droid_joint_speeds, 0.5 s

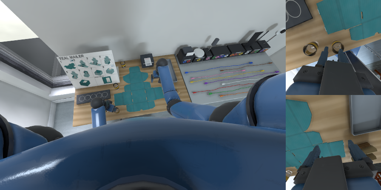R joints -3 16 77 0 -93 3, 536 -195 873, 0 0 -100, 0 -100 0, 94. L joints 4 -21 117 7 -91 -30, 324 204 877, 9 -12 -99, -45 -89 7, 34. Torso joints 789. Base. Camera 87 -7 1690, 37 -5 -93, -12 -99 0

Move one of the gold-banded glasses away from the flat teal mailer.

[0.00, 0.00, -0.01, 0.00, 0.00, 0.00, 0.00, -0.01, 0.03, -0.19, 0.00, 0.16, -0.01, 0.64, 0.000, 0.000, 0.000, 0.000]
